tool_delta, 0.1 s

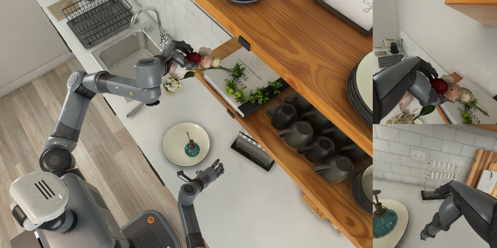R 35 1289 393, 5 84 55, 90 -27 33, 96, tips 17 -13 122, 29 106 123, 6 106 125, -18 107 121. L -27 728 620, 72 66 22, 29 1 -96, 52, tips 17 -10 124, 26 -76 125, 6 -80 125, -15 -72 121. Camera 2348, -5 89 44, 100 6 0

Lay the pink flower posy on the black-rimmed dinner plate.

R497503496500499500500t500500500i500499500m500500500r500500500 L459513468500499500485t501492500i499505500m500503499r500500500
